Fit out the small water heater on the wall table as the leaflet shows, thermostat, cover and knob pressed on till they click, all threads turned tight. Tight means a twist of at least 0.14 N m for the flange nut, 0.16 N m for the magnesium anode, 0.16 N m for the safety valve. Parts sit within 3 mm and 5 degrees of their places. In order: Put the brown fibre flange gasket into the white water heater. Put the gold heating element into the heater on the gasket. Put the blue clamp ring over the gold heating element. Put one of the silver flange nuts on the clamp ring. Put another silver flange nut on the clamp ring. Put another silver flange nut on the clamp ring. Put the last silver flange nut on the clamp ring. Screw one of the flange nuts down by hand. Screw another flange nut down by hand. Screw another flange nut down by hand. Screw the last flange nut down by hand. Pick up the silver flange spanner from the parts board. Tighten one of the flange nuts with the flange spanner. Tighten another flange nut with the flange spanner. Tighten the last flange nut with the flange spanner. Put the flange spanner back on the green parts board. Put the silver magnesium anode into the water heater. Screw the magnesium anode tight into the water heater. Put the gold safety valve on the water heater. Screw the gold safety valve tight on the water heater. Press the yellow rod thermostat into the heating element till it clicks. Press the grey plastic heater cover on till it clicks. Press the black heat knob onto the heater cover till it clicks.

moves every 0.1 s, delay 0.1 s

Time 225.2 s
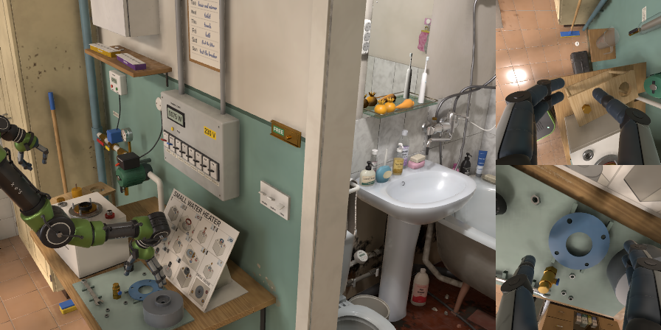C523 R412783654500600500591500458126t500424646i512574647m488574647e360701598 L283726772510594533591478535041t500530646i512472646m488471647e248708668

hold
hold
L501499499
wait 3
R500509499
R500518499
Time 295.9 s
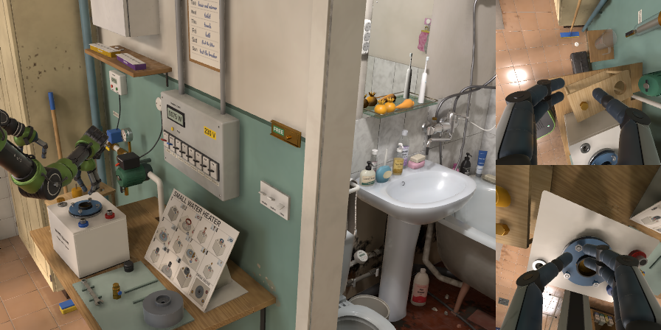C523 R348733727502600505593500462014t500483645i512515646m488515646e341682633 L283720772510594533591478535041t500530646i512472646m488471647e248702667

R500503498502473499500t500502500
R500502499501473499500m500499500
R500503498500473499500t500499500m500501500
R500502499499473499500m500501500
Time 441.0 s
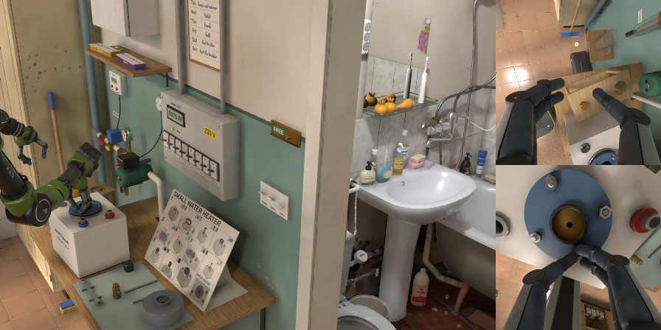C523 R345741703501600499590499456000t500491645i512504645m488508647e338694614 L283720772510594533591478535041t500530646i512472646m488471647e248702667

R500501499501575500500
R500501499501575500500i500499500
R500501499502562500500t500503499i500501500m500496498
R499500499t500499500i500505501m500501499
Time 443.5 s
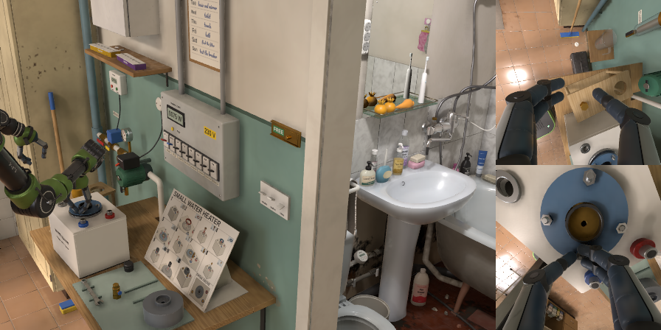C523 R345741703500600500600500508003t500489646i512506647m488510647e340691621 L283720772510594533591478535041t500530646i512472646m488471647e248702667

R501501499500562500500t500508497i500497498m500493497
R501501499500571500500
R501500499500574500500m500494498
R501501499501574500500
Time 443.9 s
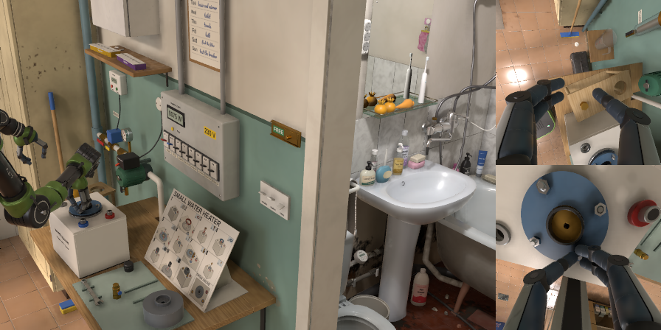C523 R345741703501600499585499447000t500491645i512504645m488508646e337695613 L283720772510594533591478535041t500530646i512472646m488471647e248702667

R501501499501574500500
R501501499502570500500m500497499
R500500499502550500500t500502499i500502501m500499500
R499499498t500497500i500507501m500504500
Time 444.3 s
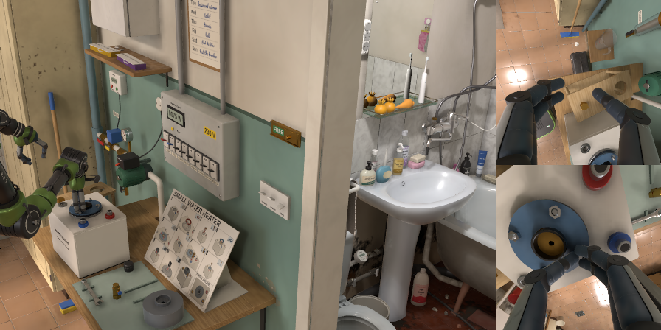C523 R346741703500600498522498403000t500492645i512503645m488507646e333699604 L283720772510594533591478535041t500530646i512472646m488471647e248702668

R499498498502509500500t500493501i500510502m500506501
R499498498501497500500t500493501i500511502m500507501
R499498498501476500500
R499498498500455500500t500497500i500503500m500502500
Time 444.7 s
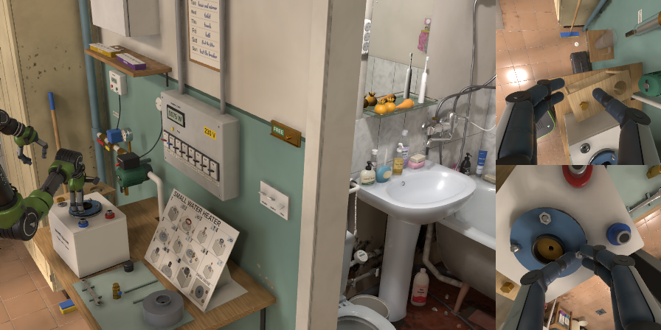C523 R345741703500600500511500401009t500487645i512512647m488513647e332700602 L283720772510594533591478535041t500530646i512472646m488471647e248702668

R500498499500439500500
R500498500501431500500
R500499500501428501500
R499500499501428501500t500504500i500496500m500496500
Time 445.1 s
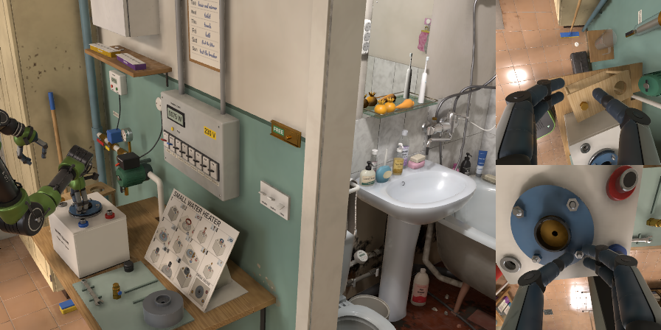C523 R345741703501600499569498427013t500484645i512514646m488514647e335698606 L283720772510594533591478535041t500530646i512472646m488471647e248702668

R499500499500428502500t500505500m500495500
R499501498500432502500t500505500i500496500
R499500498500451502500t500505500i500495500m500495500
R499500498500478501500t500501500m500501500
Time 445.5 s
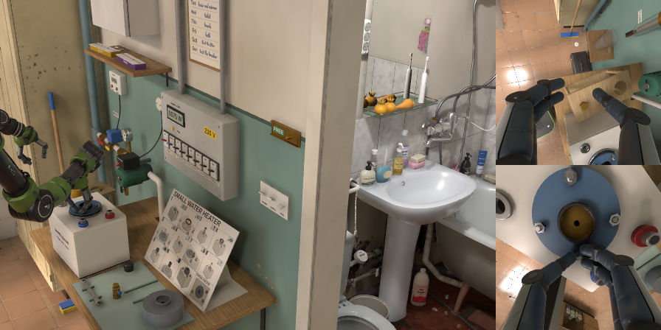C523 R345741703501600500600499496005t500488646i512510646m488510647e339693617 L283720772510594533591478535041t500530646i512472646m488471647e248702667

R500501499500514500500i500495500m500501500
R501501499500543499500t500504498i500498499m500496498
R501501499500562500500t500507497i500498498m500494498
R501501499500570500500i500499499
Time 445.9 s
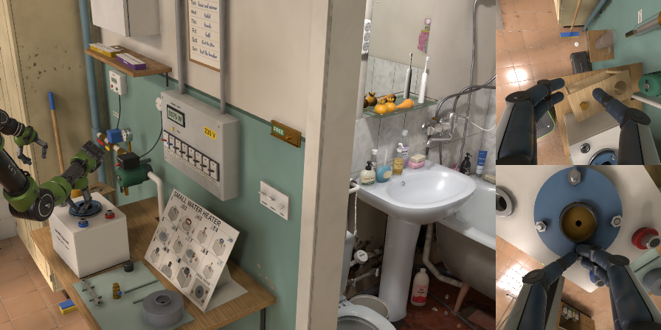C523 R345742703501600500599499483001t500490645i512506646m488510647e339692618 L283720772510594533591478535041t500530646i512472646m488471647e248702667

R500500499500573500500
R501500499501574500500
R501501499501575500500
R501501499502571500500
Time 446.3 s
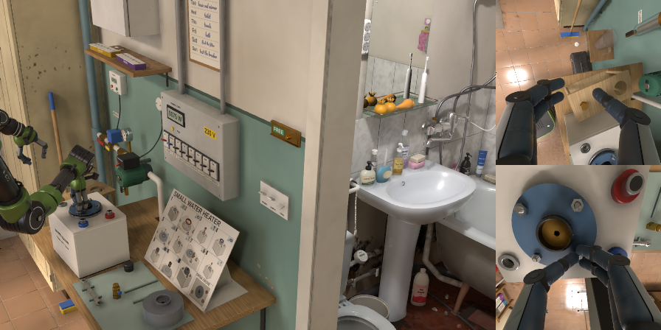C523 R345741703501600498557498418000t500492644i512505645m488508646e335697608 L283720772510594533591478535041t500530646i512472646m488471647e248702668

R500500499502550500500t500501499i500502500m500499499
R499499499t500496500i500506501m500503500
R499498498502508500500t500493501i500509502m500506501
R499497498501500500500t500493501i500508502m500506501
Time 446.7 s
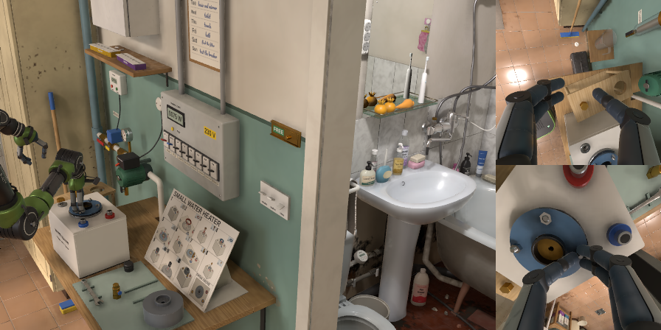C523 R345741703500600499508499400001t500490644i512507645m488509646e332699602 L283720772510594533591478535041t500530646i512472646m488471647e248702668

Ri500506501
hold
Rt500498501i500501500
Rt500498501
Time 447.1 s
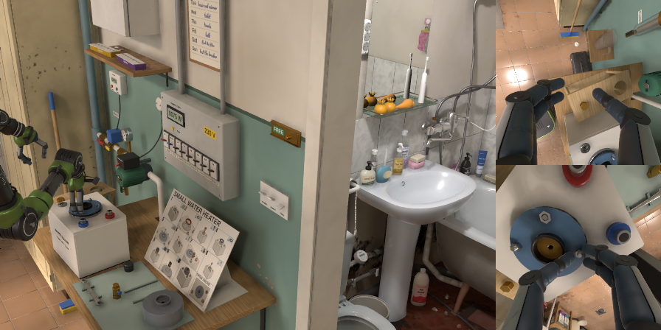C523 R345741703500600500510500400011t500486645i512514647m488514647e332700602 L283720772510594533591478535041t500530646i512472646m488471647e248702668

Rt500497501
hold
R500499499500488499500t500497501
R500499499500467499500
R500500499500446499500
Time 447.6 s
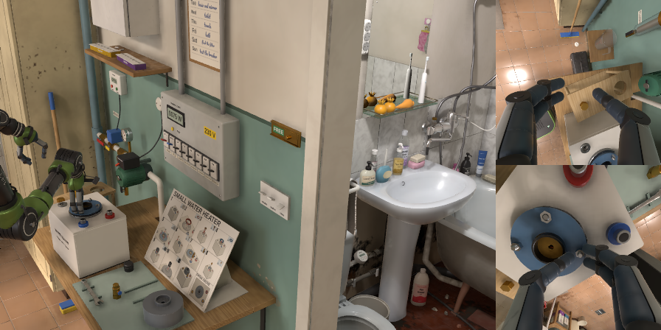C523 R345741703500600500512500401012t500486645i512514647m488514647e332700602 L283720772510594533591478535041t500530646i512472646m488471647e248702668

R500500499500434500500t500498501
R500500499500429501500
R500499499501428501500t500501500
R499499499500428502500t500507499i500495500m500495500
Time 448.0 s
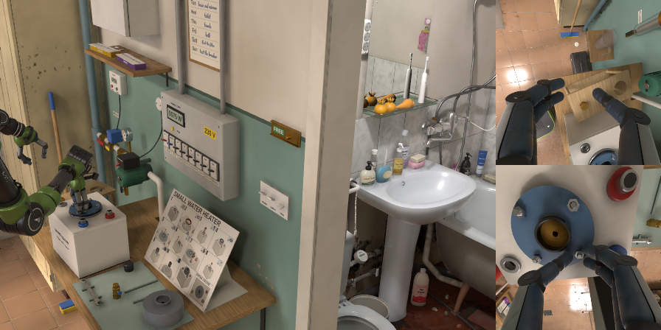C523 R345741703502600499569498427014t500483646i512514647m488514647e335697608 L283720772510594533591478535041t500530646i512472646m488471647e248702668

R499500498500427502500
R499500498500440502500t500506500i500495500m500495500
R499500498t500505500i500495500m500495500
R499501498500496501500t500499500i500495500m500500499
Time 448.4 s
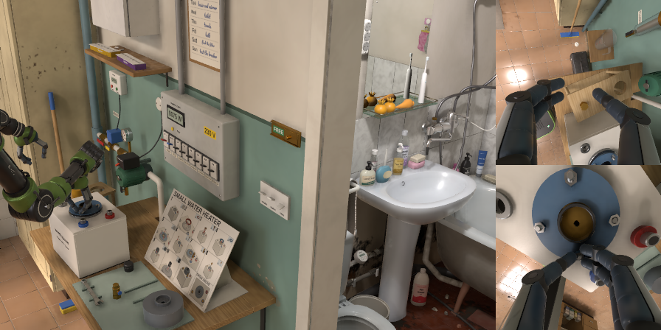C523 R345741703501600501600499497004t500489646i512510647m488510647e339692619 L283720772510594533591478535041t500530646i512472646m488471647e248702667

R500501499500530500500t500502499i500499499m500498499
R501501499500554500500t500506497i500497498m500494497
R501500499500568500500m500494498
R500500499500573500500
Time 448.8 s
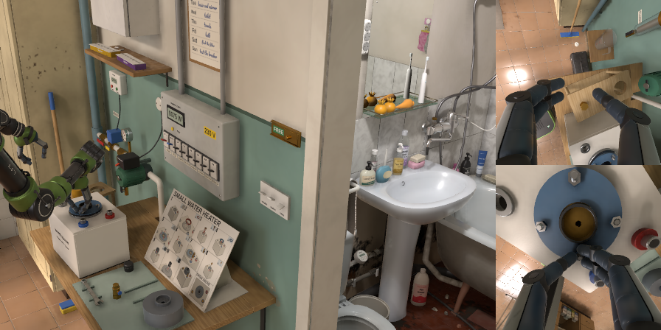C523 R345742703501600500599499484002t500490645i512507646m488510647e339693617 L283720772510594533591478535041t500530646i512472646m488471647e248702667

R500500499501574500500
R501500499501575500500
R501500499502575500500
R501500499502562500500i500501500m500498500
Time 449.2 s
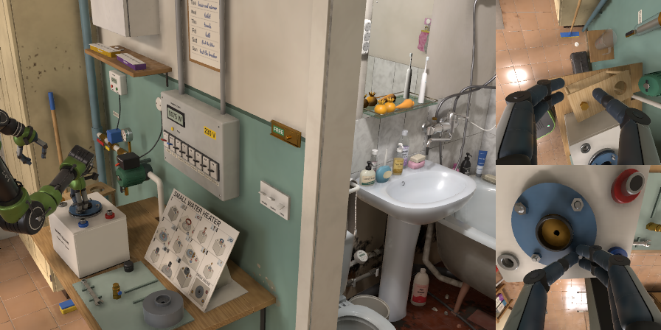C523 R345741703501600498557498418000t500492645i512505645m488507646e335698606 L283720772510594533591478535041t500530646i512472646m488471647e248702668

R500499499t500499500i500504501m500502500
R500498499502516500500t500495501i500508502m500506501
R500497499502503500500t500493501i500508502m500507501
R500497499501487500500t500494501i500507501m500506501
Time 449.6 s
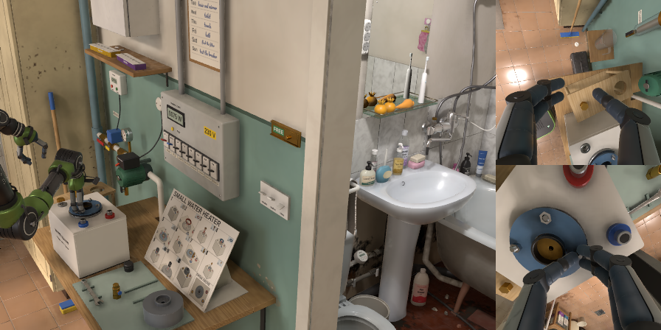C523 R345741703500600499509499400001t500490645i512508646m488508646e332700602 L283720772510594533591478535041t500530646i512472646m488471647e248702668

R499498499500465500500
R499498499500446500500i500501500
R499499499500434500500t500498500
R499499499501430501500t500499500
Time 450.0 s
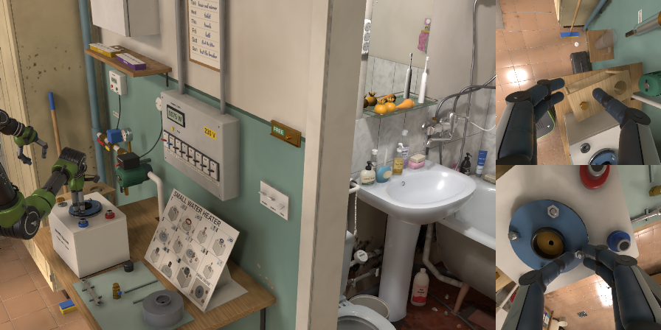C523 R345741703501600499537499407012t500485646i512514647m488514647e333699604 L283720772510594533591478535041t500530646i512472646m488471647e248702668

R500499499501428501500t500501500
R500499499501428501500t500505500i500495500m500495500
R499500498500427501500
R499500498500440502500t500506500i500495500m500495500
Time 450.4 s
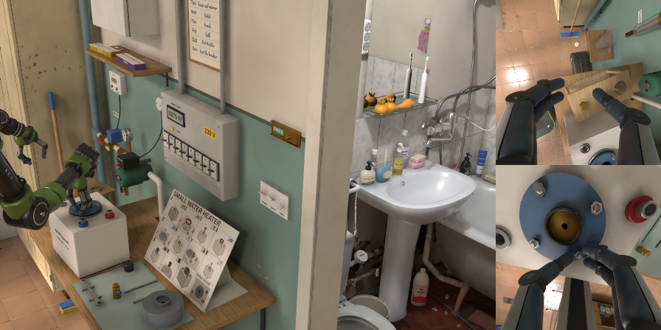C523 R345741703502600500592499460011t500485646i512513647m488514647e337695613 L283720772510594533591478535041t500530646i512472646m488471647e248702668

R499500498t500506500i500495500m500494500
R499501499499496501500t500501500i500495500m500494500
R500501499500530500500t500504498i500497499m500496498
R500501499500554500500t500506497i500497498m500495497
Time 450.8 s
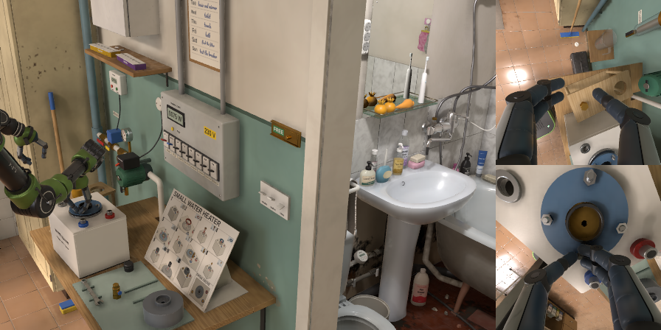C523 R345741703500600500600500508001t500490646i512507647m488509648e340691620 L283720772510594533591478535041t500530646i512472646m488471647e248702667

R500501499500568500500t500508497i500497498m500494497
R501500500500573500500
R501501500501574500500
R501501499502575500500
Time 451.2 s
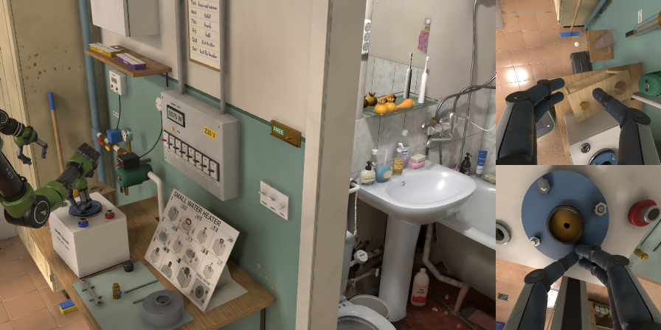C523 R345741703501600499585499447000t500492645i512504645m488507646e337696611 L283720772510594533591478535041t500530646i512472646m488471647e248702667

R501501499502575500500
R500500499502562500500t500503499i500499500m500498499
R500499499t500499500i500501500m500501500
R499498499502516500500t500498500i500502500m500502500
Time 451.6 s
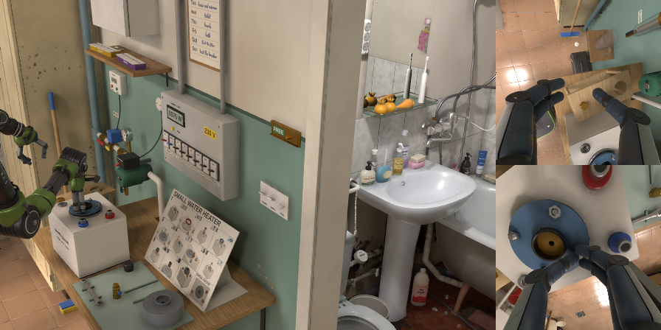C523 R346741703500600498522498402000t500492645i512504645m488507646e332699603 L283720772510594533591478535041t500530646i512472646m488471647e248702668

R499497498502503500500t500497500i500504500m500503500
R499497498501499500500t500496500i500505500m500504500
Rt500495500i500507501m500504500
Ri500506501
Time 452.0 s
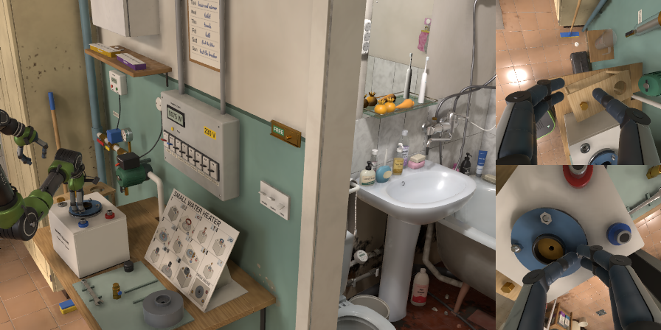C523 R345741703500600500509500400002t500489645i512507645m488510646e332700602 L283720772510594533591478535041t500530646i512472646m488471647e248702668

R500499499t500497500i500505501m500502500
hold
Rm500501500
R500499499500496500500t500498501
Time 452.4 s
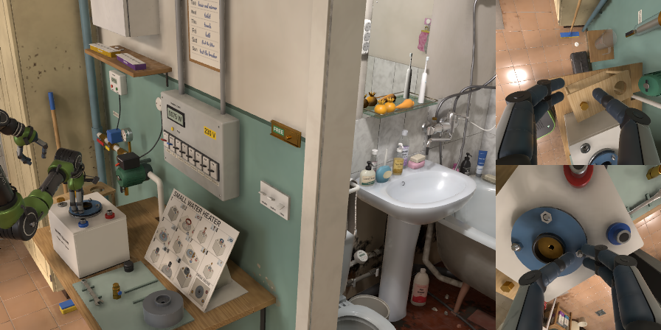C523 R345741703500600500510500400010t500486645i512513646m488513646e332700602 L283720772510594533591478535041t500530646i512472646m488471647e248702668

R500500498500477500500
R500500498500456500500
R500500498500439501500t500498501
R500499499501432501500t500499500
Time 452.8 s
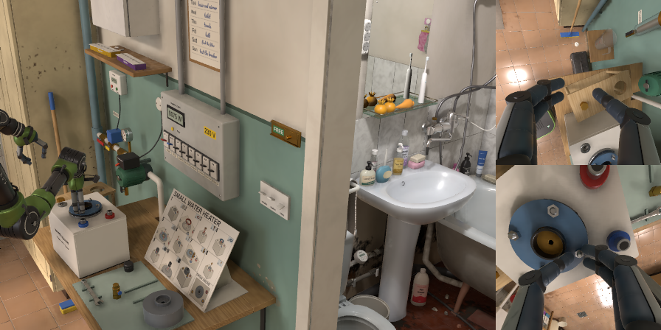C523 R345741703501600499537499407012t500485646i512514646m488514646e333699603 L283720772510594533591478535041t500530646i512472646m488471647e248702668

R500499499501429501500
R499499499501428501500t500505499i500497500m500496500
R499500499500427501500i500496501
R499500498500431501500t500505500m500496500
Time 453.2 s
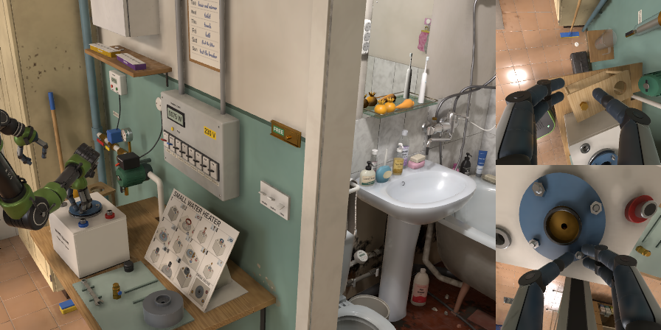C523 R345741703501600500592499460009t500486645i512513646m488512646e337696611 L283720772510594533591478535041t500530646i512472646m488471647e248702668

R499500498500451502500t500504500i500495500m500495500
R499500498500478502500t500504500i500494499
R500501498499514501500t500499500m500495500
R500501499499543500500t500503499i500498499m500497499
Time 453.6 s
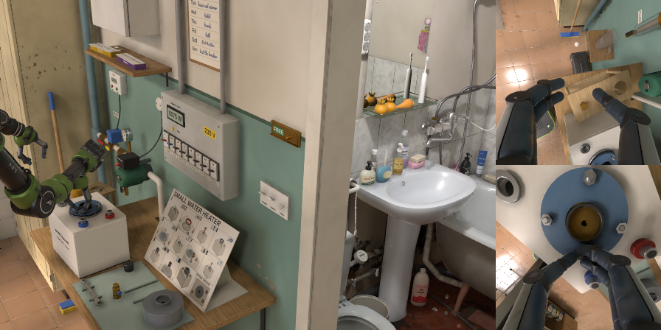C523 R345741703500600501600500508001t500490646i512507646m488509647e340691620 L283720772510594533591478535041t500530646i512472646m488471647e248702667

R500501499500562500500t500505498i500498499m500495498
R500501499500571500500t500506498i500498499
R500500499501574500500
R501500499501575500500t500505498
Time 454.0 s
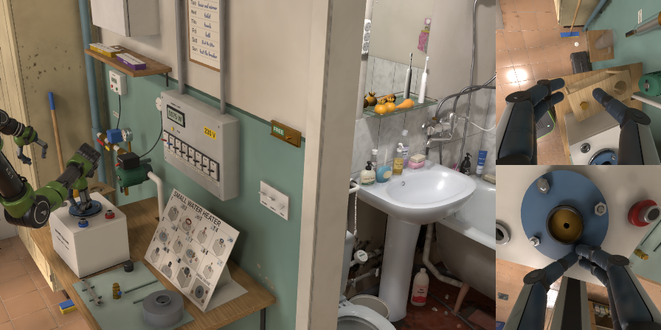C523 R345741703501600499585499447000t500491645i512504645m488507646e337695613 L283720772510594533591478535041t500530646i512472646m488471647e248702667

R501501499501575500500
R501500499502571500500
R500499499502550500500t500502499i500502500m500500499
R500499499502527500500t500497500i500507501m500504500
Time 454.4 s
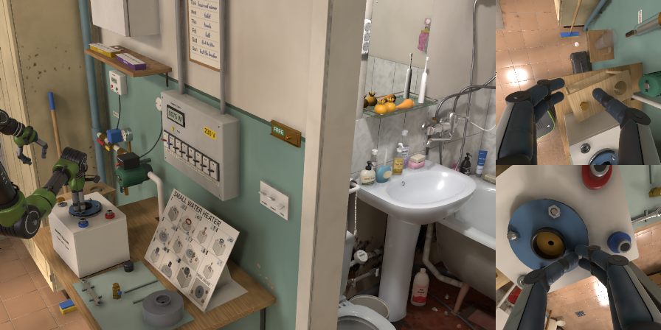C523 R345741703500600498522498402000t500492645i512504645m488507646e333699604 L283720772510594533591478535041t500530646i512472646m488471647e248702668

R499498499502508500500t500494501i500510502m500507501
R499497498501497500500t500493501i500509502
R499497498501480500500i500507501
R500499498500463500500t500504500i500496500m500496500
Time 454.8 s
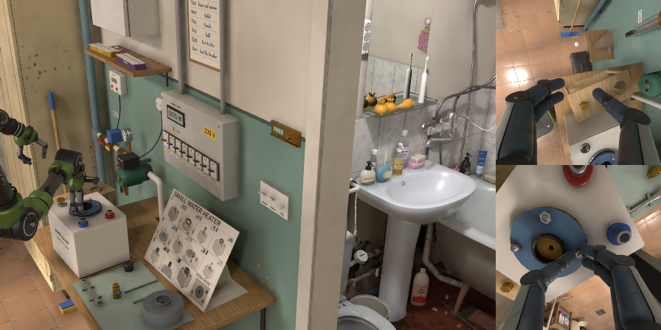C523 R345741703500600500511500401009t500486645i512513647m488513647e332700602 L283720772510594533591478535041t500530646i512472646m488471647e248702668

R500500499500450500500t500505500
R500501500501446500500m500494500
R500501500501461501500t500505500i500494500m500494500
R500501500501482501500t500502499i500499499m500499499
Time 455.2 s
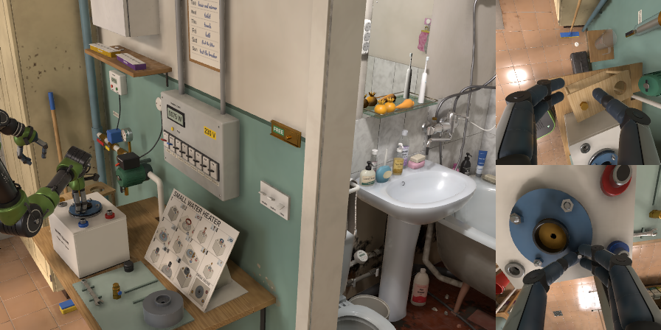C523 R345741703501600500558499419001t500490646i512509647m488508647e334698605 L283720772510594533591478535041t500530646i512472646m488471647e248702668

R500501499500512501500t500505498i500496498m500497498
R500501498500535500500i500497498
R501501498500551500500t500506498i500495499m500495499
R501500498501554500500t500504498i500497499m500497499
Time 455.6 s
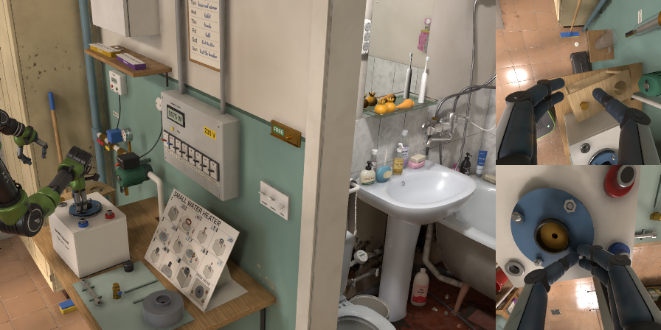C523 R345741703500600499549499413000t500492645i512506646m488507646e334698606 L283720772510594533591478535041t500530646i512472646m488471647e248702667

R500499499501540500500t500501500i500501500m500499500
R500499499501521500500t500499500i500503500m500502500
R499498499501506500500t500498500i500505501m500503500
R499497498501500500500t500496500i500505501m500504500
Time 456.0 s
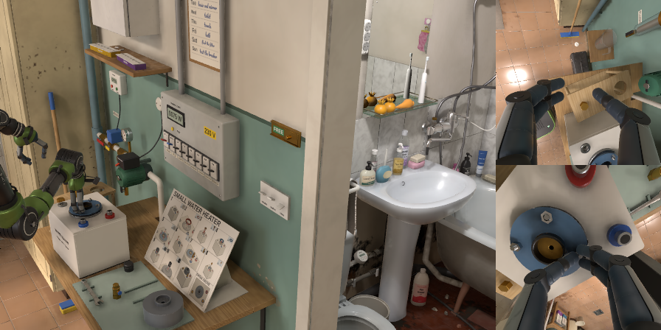C523 R345741703500600500511500401000t500491645i512506645m488507646e332700602 L283720772510594533591478535041t500530646i512472646m488471647e248702668

Rt500495500i500505500m500505500
R500498498500499500500i500504500
R500499499500499500500t500497500i500503500m500503500
hold
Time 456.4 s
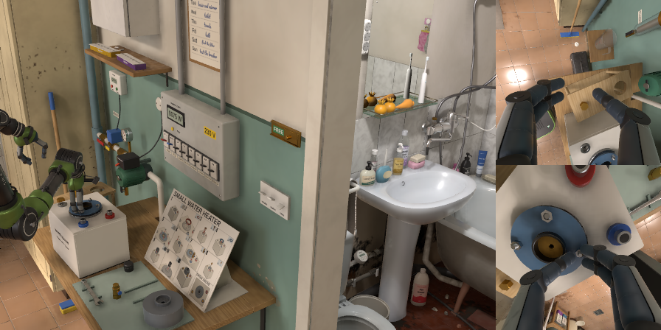C523 R345741703500600500512500401008t500487645i512512646m488512646e332700602 L283720772510594533591478535041t500530646i512472646m488471647e248702668

hold
Ri500501500
R500496498t500498501
R500490498501498500500
R501485499502493499500
R502483499504486499500m500501500
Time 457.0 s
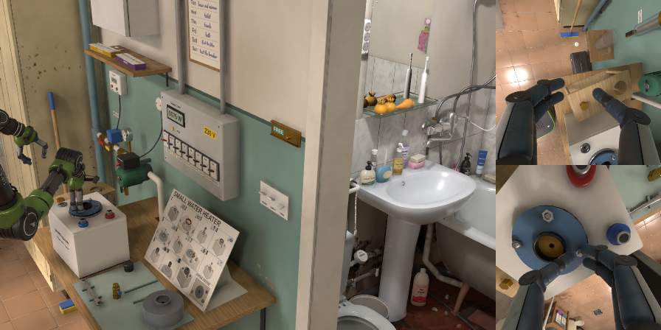C523 R345740703500600500513500401011t500485646i512513646m488513646e332700602 L283720772510594533591478535041t500530646i512472646m488471647e248702668

R505485501506477498500
R508488504506467497500
R512491508506460496500
R516493510505456496500
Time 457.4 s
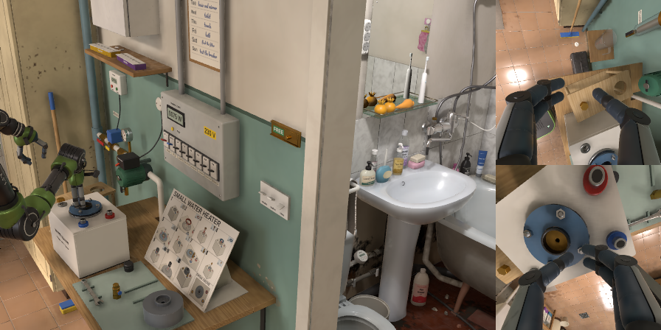C523 R346735704501600505534505406012t500485646i512513646m488514646e333699602 L283720772510594533591478535041t500530646i512472646m488471647e248702668

R518496512503454496500
R518497513501453496500
R518498513499452496500
R518498513497452497500
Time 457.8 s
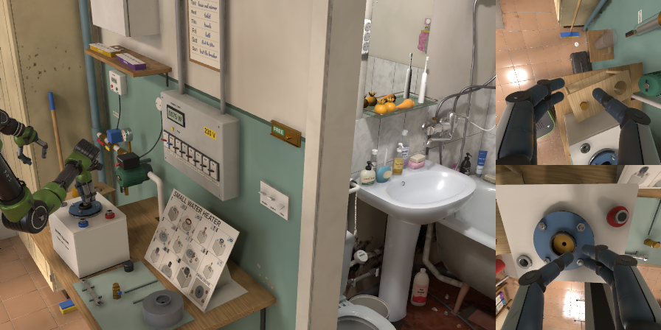C523 R352734708502599510575505434012t500485646i512514646m488514646e338696610 L283720772510594533591478535041t500530646i512472646m488471647e248702668

R517500512495454498500
R514503510494457499500
R510507506493463500500
R506509503494471500500
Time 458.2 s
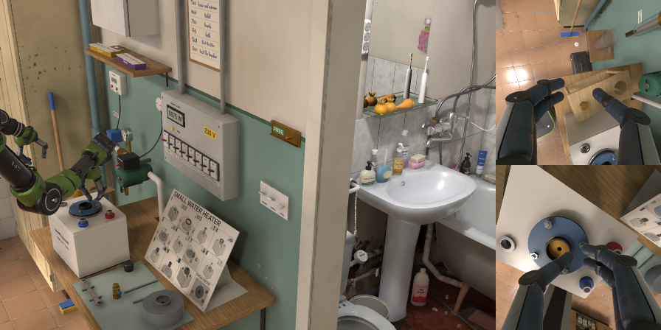C523 R357734712501600506598500480012t500485646i512514646m488514646e345688624 L283720772510594533591478535041t500530646i512472646m488471647e248702667

R503508501495480501500
hold
hold
R500500498
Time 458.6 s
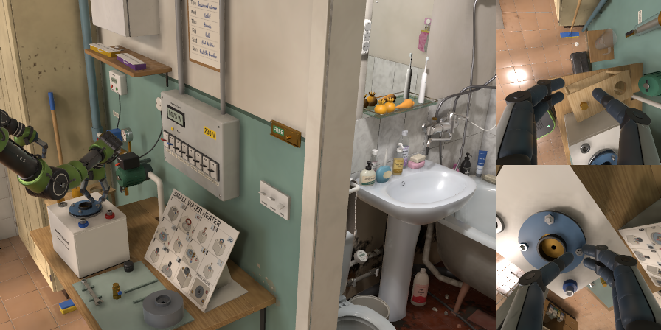C523 R359737714500600500600500506012t500485646i512514646m488514646e347681632 L283720772510594533591478535041t500530646i512472646m488471647e248702667

hold
hold
hold
R500501498
R500503498500499499500
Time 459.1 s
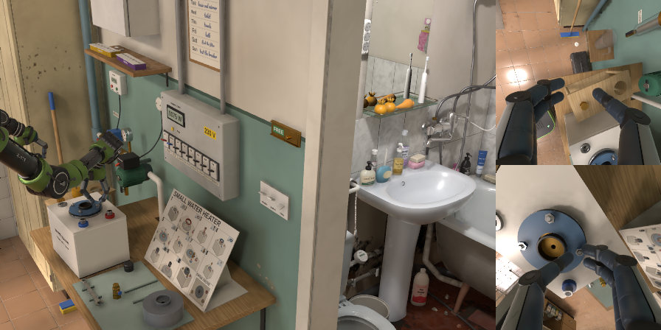C523 R359737714500600500600500508012t500485646i512514646m488514646e348680633 L283720772510594533591478535041t500530646i512472646m488471647e248702667

R500507498
R500510498t500505500i500497501m500497501
R500509498501502500500t500506500i500496501m500496501
R500506498501503500500i500496500m500495500
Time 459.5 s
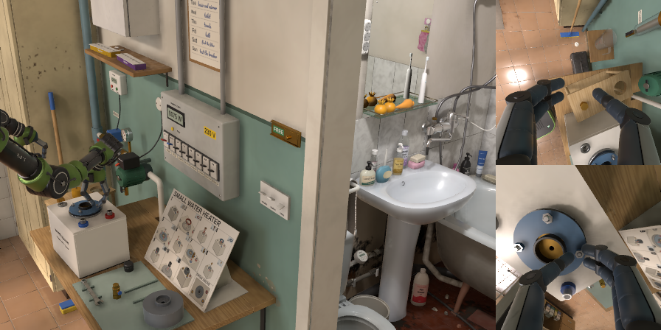C523 R359740714500600500600500508009t500487646i512513647m488513647e347680633 L283720772510594533591478535041t500530646i512472646m488471647e248702667

R500503498500505500500t500501500i500494500m500494500
R501502498500508500500i500494499m500498499
R501502499500526500500t500505498i500497499m500496498
R501502499500547500500t500513494i500493496m500491496
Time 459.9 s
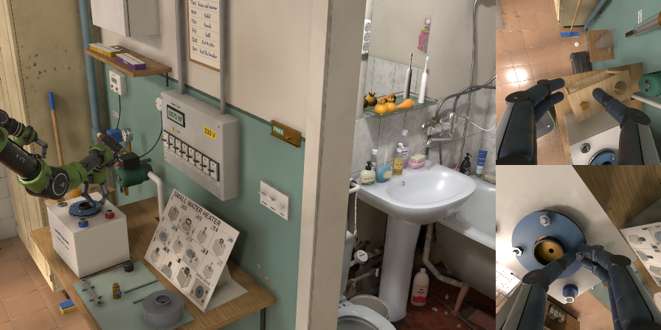C523 R359741714500600500600500502004t500488646i512508647m488510647e347681632 L283720772510594533591478535041t500530646i512472646m488471647e248702667

R500501499500563500500t500521489i500488493m500485493
R500500498501571500500t500523488i500488494m500483492
R501500498501573500500t500520489i500488494
R502502498502574500500t500512494i500493497m500488495
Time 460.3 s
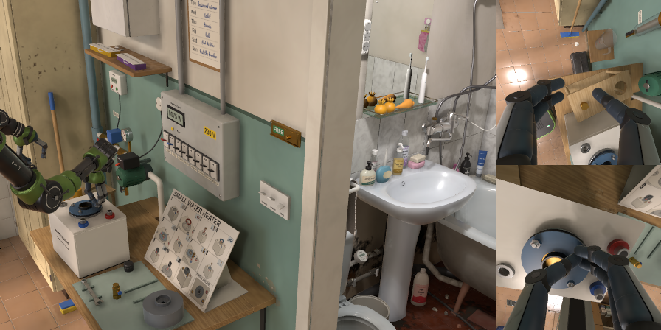C523 R358741714501600499580499440000t500496642i512503643m488507645e344688624 L283720772511594533591478535041t500530646i512472646m488471647e248702667

R502502497501574501500i500492496m500488494
R501502497502570500500t500513493
R501501497502550500500t500508496i500497498m500492496
R500500497t500497501i500505501m500501499
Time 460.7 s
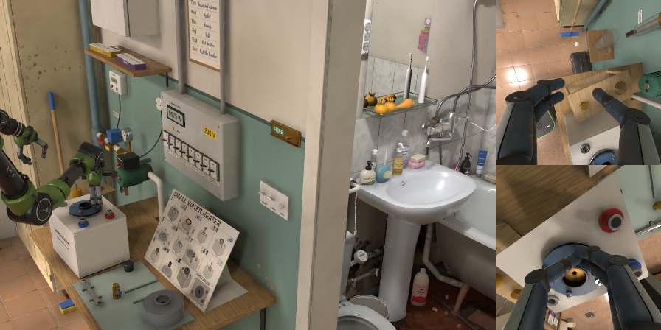C523 R359741714500600499514499401000t500496642i512502643m488506645e339694615 L283720772510594533591478535041t500530646i512472646m488471647e248702668

R500499497501508500500t500490503i500511503m500507501
R499498497500496500500t500488503i500511503m500508501
R499499498499475500500t500488504i500509503m500509502
R499499499499454500500t500491502m500504501
